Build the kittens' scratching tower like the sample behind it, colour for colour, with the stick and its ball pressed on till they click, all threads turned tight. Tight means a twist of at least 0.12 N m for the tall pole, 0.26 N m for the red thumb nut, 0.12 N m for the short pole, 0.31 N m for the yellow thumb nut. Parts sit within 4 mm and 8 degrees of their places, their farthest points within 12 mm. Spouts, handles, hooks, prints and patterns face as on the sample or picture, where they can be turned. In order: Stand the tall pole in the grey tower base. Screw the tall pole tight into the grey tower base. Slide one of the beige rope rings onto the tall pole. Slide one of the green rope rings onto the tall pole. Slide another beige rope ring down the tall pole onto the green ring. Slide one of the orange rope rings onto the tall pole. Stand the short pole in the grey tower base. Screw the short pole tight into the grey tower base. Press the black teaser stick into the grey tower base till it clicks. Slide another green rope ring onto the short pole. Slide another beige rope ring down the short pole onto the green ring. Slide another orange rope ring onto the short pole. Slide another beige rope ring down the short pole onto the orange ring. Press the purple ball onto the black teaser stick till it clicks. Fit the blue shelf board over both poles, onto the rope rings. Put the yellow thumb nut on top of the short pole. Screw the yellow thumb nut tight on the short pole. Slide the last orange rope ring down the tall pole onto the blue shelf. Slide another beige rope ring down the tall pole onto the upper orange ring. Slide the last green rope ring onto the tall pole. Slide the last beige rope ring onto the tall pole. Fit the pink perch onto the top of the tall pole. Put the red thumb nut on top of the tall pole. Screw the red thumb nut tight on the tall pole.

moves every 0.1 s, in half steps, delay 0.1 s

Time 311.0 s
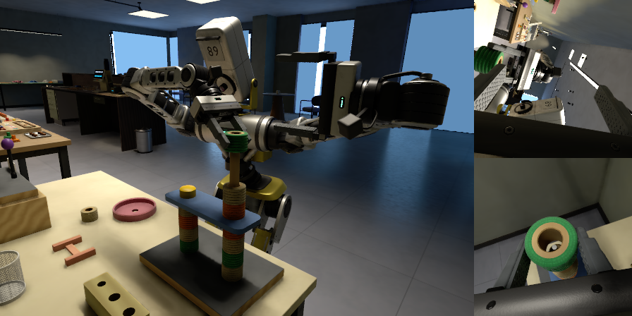C515 R500537410550564441424500435054e420506491 L516504383415498552494401487110e574520424

R500580500e494518491
R500566500e498514492
R500546500e499510494
R500528500e500506496
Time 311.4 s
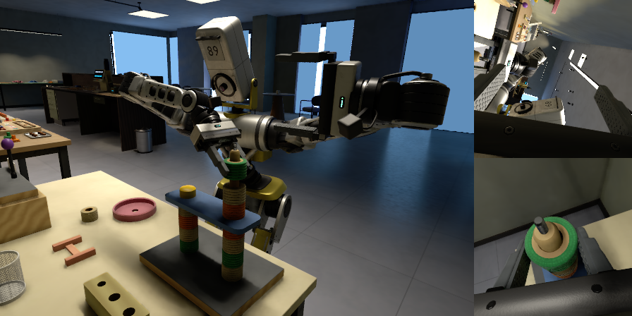C515 R500552410550564441424500435054e419509490 L516504383414498552494401487110e574520424

R500510500e501502498
hold
hold
hold
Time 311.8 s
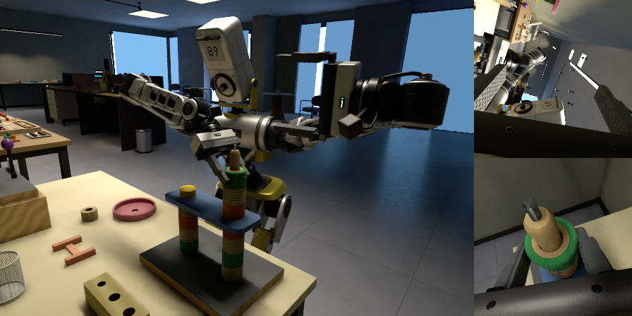C515 R500555410550564441424500435054e419510489 L516504383414498552494401487110e574520424

hold
R500500500500500500518
hold
hold
hold
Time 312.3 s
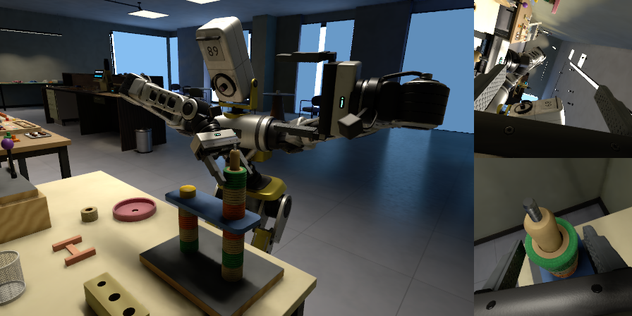C515 R500555410550564441424500435072e419510489 L516504383414498552494401487110e574520424

R499500502
R492494509
R483488520
R468480536
R451480552
